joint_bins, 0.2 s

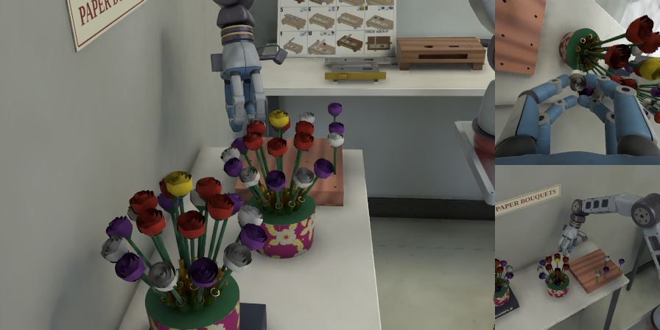R joints -12 32 91 33 63 -116, 848 246 161, -13 47 -87, -33 81 49, 19, tips 18 -18 146, 18 18 145, -18 7 142, -18 -8 142. Torso joints 370. Camera 705 1178 575, 14 -87 -47, -99 -13 -5

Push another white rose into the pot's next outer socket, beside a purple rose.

128 128 128 128 128 128 32 128 122 130 128 137 131 128 128 128 128 128 128 128
